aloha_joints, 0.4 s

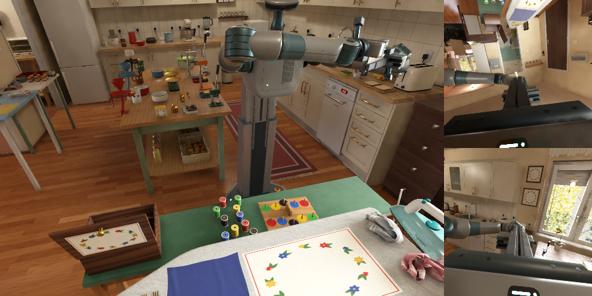R joints 110 17 -100 101 29 29 -103, 465 238 1461, -34 94 -1, 94 34 0, 2. L joints 43 72 -26 134 126 -27 149, 491 166 1386, 35 -94 -3, 94 35 0, 2. Torso joints 844. Base. Camera 1242 -607 1633, -82 21 -54, 27 96 -3
[0.742, 1.257, -0.462, 2.342, 2.198, -0.477, 2.599, 0.02, 1.920, 0.297, -1.739, 1.762, 0.511, 0.512, -1.799, 0.02, 0.844, 0.000, 0.000, 0.000]

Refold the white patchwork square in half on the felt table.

[0.689, 1.243, -0.438, 2.345, 2.223, -0.452, 2.549, 0.02, 1.918, 0.300, -1.726, 1.762, 0.517, 0.510, -1.799, 0.00, 0.844, 0.000, 0.000, 0.000]
